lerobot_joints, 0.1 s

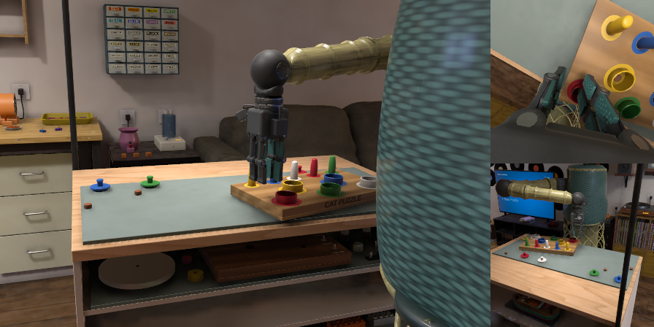R joints 94 35 83 126 90 84 -88, 547 -14 103, 0 1 -100, -3 -100 -1, 34. Torso joints 609. Camera -240 676 380, 76 -61 -24, -62 -78 2
{"j1.pos": 94.1, "j2.pos": 35.3, "j3.pos": 82.8, "j4.pos": 126.1, "j5.pos": 89.8, "j6.pos": 83.8, "j7.pos": -88.0, "grip.pos": 30, "t1.pos": 608.6}

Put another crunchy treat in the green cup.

{"j1.pos": 94.1, "j2.pos": 31.6, "j3.pos": 83.1, "j4.pos": 119.2, "j5.pos": 90.8, "j6.pos": 83.9, "j7.pos": -92.7, "grip.pos": 30, "t1.pos": 608.0}
